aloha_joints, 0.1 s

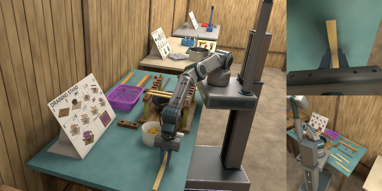R joints -51 83 33 32 -35 60 -5, 442 655 26, 6 17 -98, -96 29 -1, 19. Torso joints 532. Base. Camera 552 1534 771, 0 -90 -43, -100 -2 4
[-0.886, 1.456, 0.583, 0.551, -0.612, 1.049, -0.082, 0.17, 0.532, 0.000, 0.000, 0.000]

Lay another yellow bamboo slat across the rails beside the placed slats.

[-0.817, 1.284, 0.570, 0.814, -0.610, 0.988, 0.052, 0.00, 0.532, 0.000, 0.000, 0.000]
